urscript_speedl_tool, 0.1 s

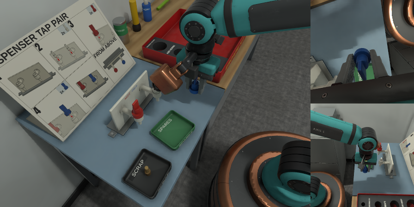R 86 487 444, 0 100 0, 82 0 -57, 32. Camera 577, -6 78 62, 100 8 0

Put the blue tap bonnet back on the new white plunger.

speedl(in_tool([-0.111, -0.144, -0.095, 0.00, 0.01, 0.13]), a=5)
rq_move(204)
